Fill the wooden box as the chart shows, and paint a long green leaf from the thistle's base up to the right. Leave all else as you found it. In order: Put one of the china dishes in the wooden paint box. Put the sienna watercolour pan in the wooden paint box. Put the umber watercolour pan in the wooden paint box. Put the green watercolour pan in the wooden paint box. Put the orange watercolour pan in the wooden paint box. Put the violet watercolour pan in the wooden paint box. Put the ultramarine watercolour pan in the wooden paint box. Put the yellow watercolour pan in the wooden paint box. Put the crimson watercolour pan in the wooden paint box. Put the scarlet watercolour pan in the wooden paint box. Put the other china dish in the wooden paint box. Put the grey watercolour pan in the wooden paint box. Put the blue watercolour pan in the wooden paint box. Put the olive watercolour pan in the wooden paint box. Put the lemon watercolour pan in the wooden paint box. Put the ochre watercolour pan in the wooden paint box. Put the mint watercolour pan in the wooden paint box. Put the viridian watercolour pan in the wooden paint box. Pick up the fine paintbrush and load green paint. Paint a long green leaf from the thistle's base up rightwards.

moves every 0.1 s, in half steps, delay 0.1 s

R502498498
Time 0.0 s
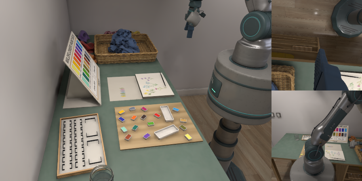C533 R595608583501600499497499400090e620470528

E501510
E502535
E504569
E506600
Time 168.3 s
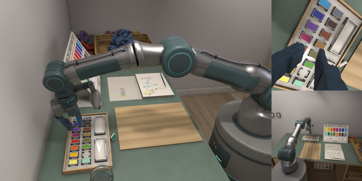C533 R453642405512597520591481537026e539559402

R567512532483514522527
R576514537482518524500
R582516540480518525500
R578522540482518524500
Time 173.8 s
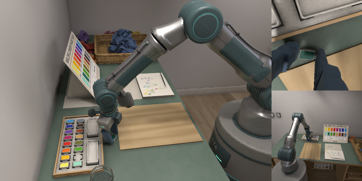C533 R486660413509597523536475590035e552535404

R502506499
hold
hold
R503500501500500500491
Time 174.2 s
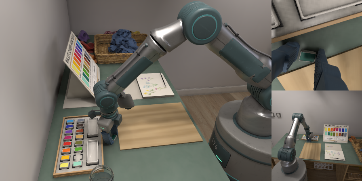C533 R486662413509597523536475590034e551536404

hold
hold
hold
R503492501
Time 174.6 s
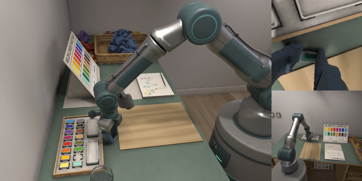C533 R486662413509597523536476590028e551536405

R503478501
R498460497500504500500
R494446490500510500500
R478454474500526500500
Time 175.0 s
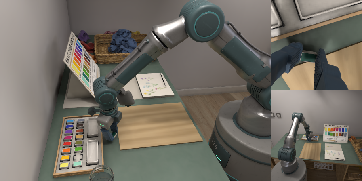C533 R485657413510597522538476589028e553534405

R458476451500546500500
R444496434499560498500
R438500426497566500500
R440500427497568500500
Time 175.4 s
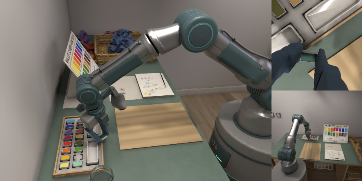C533 R475652402517597518567475570028e548540401

R439500426496568502500
R441502431498564504500
R448502440499556502500
R463510456498540501500
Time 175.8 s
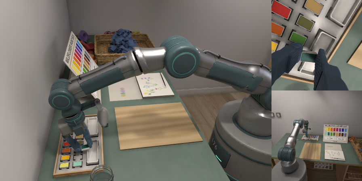C533 R462652387523597508592476531028e539560397

R481524477498522502500
R495522492498510502500
hold
R504500500
